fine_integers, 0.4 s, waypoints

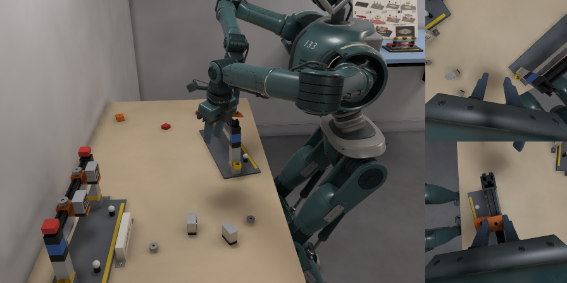R 360 27 199, 12 29 -95, 96 20 19, 28. L 423 198 196, 13 -13 -98, -70 -71 0, 34. Base. Camera 477 1141 734, -5 -86 -51, -100 6 -1
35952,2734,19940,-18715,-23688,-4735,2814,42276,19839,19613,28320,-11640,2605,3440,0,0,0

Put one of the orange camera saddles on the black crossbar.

36363,2909,19740,-18488,-22945,-3077,2,42272,19843,19613,28319,-11641,2605,3440,6,49,-7
